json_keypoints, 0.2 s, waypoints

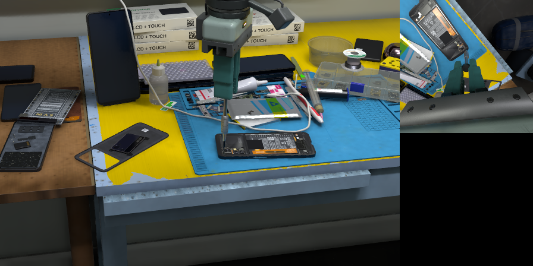R 644 -105 133, 0 0 -100, -54 -84 0, 15. Camera 412 -1023 584, 18 85 -49, 98 -20 1
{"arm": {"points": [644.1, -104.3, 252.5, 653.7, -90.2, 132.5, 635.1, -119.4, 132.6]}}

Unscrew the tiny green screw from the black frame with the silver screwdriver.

{"arm": {"points": [644.1, -103.0, 265.4, 654.9, -94.8, 145.4, 633.5, -112.5, 145.5]}}
